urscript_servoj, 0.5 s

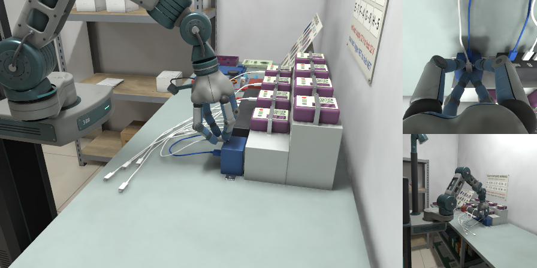R joints 63 -83 26 104 5 36 -31, 570 -22 896, 25 1 -97, 66 73 18, 18, tips 0 -28 158, 28 0 158, 0 9 157, -9 0 157. Torso joints 572. Base. Camera 743 -795 1276, -26 86 -44, 96 28 -1
servoj([1.1018, -1.4406, 0.4506, 1.8140, 0.0896, 0.6321, -0.5467])
rq_move(226)
set_thumb([0.000, -0.028, 0.158])
set_index([0.028, 0.000, 0.158])
set_middle([0.000, 0.009, 0.157])
set_ring([-0.009, 0.000, 0.157])
set_torso([0.572])
set_base([0.000, 0.000, 0.0000])

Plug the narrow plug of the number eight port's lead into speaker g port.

servoj([1.2322, -1.6683, 0.3882, 2.0776, 0.2098, 0.1426, -0.4746])
rq_move(249)
set_index([0.028, 0.000, 0.157])
set_middle([0.000, -0.003, 0.150])
set_ring([0.002, 0.000, 0.150])
